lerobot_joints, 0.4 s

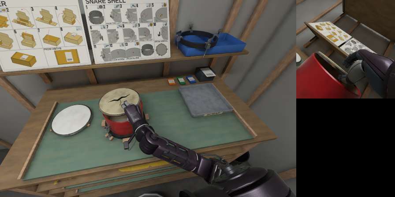R joints 8 29 -40 126 -42 -47 62, 492 -68 178, 80 11 -59, 58 8 81, 28, tips 12 19 104, 20 60 105, 5 59 105, -8 34 56, -18 33 50. Torso joints 751. Base. Head -22 46. Camera 125 -32 623, 65 -26 -72, -37 -93 0
{"j1.pos": 7.7, "j2.pos": 29.4, "j3.pos": -39.7, "j4.pos": 126.5, "j5.pos": -42.0, "j6.pos": -47.4, "j7.pos": 62.4, "grip.pos": 35, "thumb_x.pos": 12.3, "thumb_y.pos": 18.8, "thumb_z.pos": 104.3, "index_x.pos": 19.7, "index_y.pos": 59.8, "index_z.pos": 105.4, "middle_x.pos": 5.3, "middle_y.pos": 59.3, "middle_z.pos": 105.0, "ring_x.pos": -8.4, "ring_y.pos": 34.0, "ring_z.pos": 55.5, "little_x.pos": -18.2, "little_y.pos": 33.1, "little_z.pos": 49.7, "t1.pos": 750.5, "forward.pos": 0.0, "left.pos": 0.0, "turn_left.pos": 0.0, "pan.pos": -22.0, "tilt.pos": 45.9}

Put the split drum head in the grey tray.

{"j1.pos": 9.5, "j2.pos": 28.5, "j3.pos": -39.6, "j4.pos": 124.2, "j5.pos": -41.0, "j6.pos": -46.6, "j7.pos": 62.2, "grip.pos": 35, "thumb_x.pos": 12.4, "thumb_y.pos": 18.9, "thumb_z.pos": 104.3, "index_x.pos": 19.8, "index_y.pos": 60.0, "index_z.pos": 105.4, "middle_x.pos": 5.3, "middle_y.pos": 59.5, "middle_z.pos": 105.0, "ring_x.pos": -8.4, "ring_y.pos": 33.6, "ring_z.pos": 55.3, "little_x.pos": -18.0, "little_y.pos": 32.8, "little_z.pos": 50.1, "t1.pos": 750.5, "forward.pos": -0.1, "left.pos": 0.0, "turn_left.pos": 0.0, "pan.pos": -21.9, "tilt.pos": 45.9}
